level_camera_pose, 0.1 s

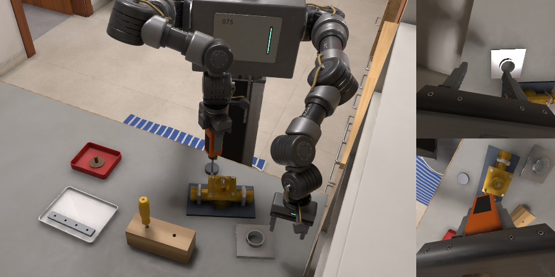R 45 858 894, 0 100 0, 47 0 -88, 42. L 250 961 660, 0 100 0, -96 0 29, 72. Base. Camera 1094, 2 69 73, 100 -3 0
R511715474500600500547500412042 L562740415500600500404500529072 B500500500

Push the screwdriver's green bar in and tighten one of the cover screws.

R511717474500600500547500412028 L562740415500600501404500529072
